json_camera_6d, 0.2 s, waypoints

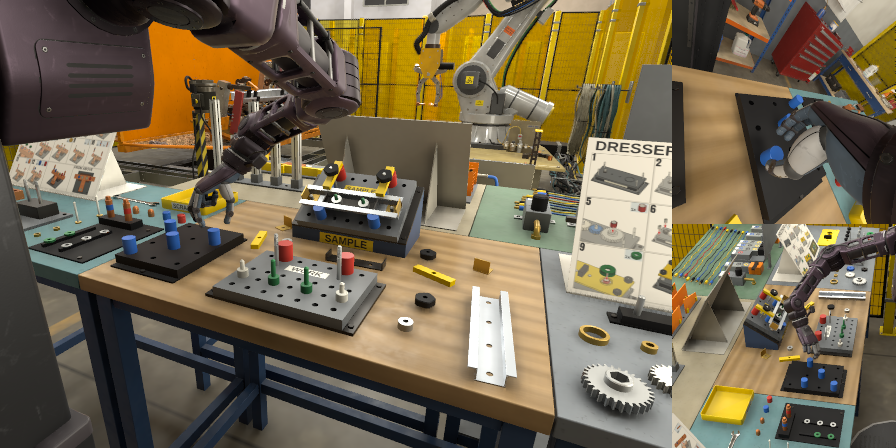R -252 -8 843, -2 95 32, -95 8 -31, 36, tips 13 15 104, 20 64 106, 5 64 105, -9 33 56, -18 33 50. Base. Camera 366, 2 -94 -34
{"arm": {"position": [-0.252, -0.008, 0.843], "rotation": [0.323, 0.314, -0.893, -0.946, 0.083, -0.314], "gripper": 0.036, "thumb": [0.013, 0.015, 0.104], "index": [0.020, 0.064, 0.106], "middle": [0.005, 0.064, 0.105], "ring": [-0.009, 0.033, 0.056], "little": [-0.018, 0.033, 0.050]}, "base": [0.000, 0.000, 0.000]}

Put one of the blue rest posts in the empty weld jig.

{"arm": {"position": [-0.262, 0.010, 0.862], "rotation": [0.364, 0.324, -0.873, -0.931, 0.103, -0.350], "gripper": 0.036, "thumb": [0.013, 0.015, 0.104], "index": [0.020, 0.063, 0.106], "middle": [0.005, 0.064, 0.105], "ring": [-0.009, 0.033, 0.056], "little": [-0.017, 0.033, 0.050]}, "base": [0.000, 0.000, 0.000]}
